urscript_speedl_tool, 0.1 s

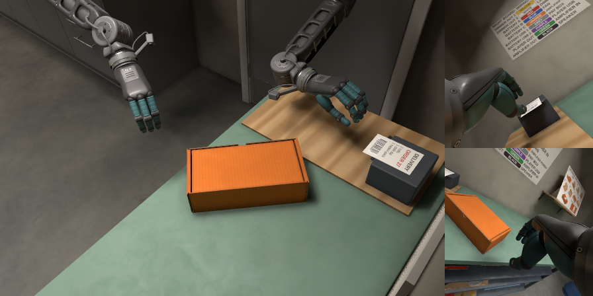R -222 623 670, 12 96 -26, 38 -28 -88, 45, tips 15 17 124, 21 76 125, 4 77 125, -13 77 122. L 256 657 669, 56 59 -58, -38 81 45, 23, tips 15 -28 124, 21 -65 126, 4 -66 126, -13 -66 122. Base. Camera 1608, -6 74 67, 100 8 0

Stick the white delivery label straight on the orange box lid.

speedl(in_tool([0.000, 0.000, 0.000, 0.00, 0.00, 0.00]), a=5) # right
rq_move(136) # right
set_thumb([0.000, 0.000, 0.000]) # right
set_index([0.000, 0.000, 0.000]) # right
set_middle([0.000, 0.000, 0.000]) # right
set_ring([0.000, 0.000, 0.000]) # right
speedl(in_tool([-0.009, 0.062, 0.136, 0.54, -0.05, -0.10]), a=5) # left
rq_move(193) # left
set_thumb([0.000, 0.000, 0.000]) # left
set_index([0.000, 0.000, 0.000]) # left
set_middle([0.000, 0.000, 0.000]) # left
set_ring([0.000, 0.000, 0.000]) # left
set_base([0.000, 0.000, 0.00])
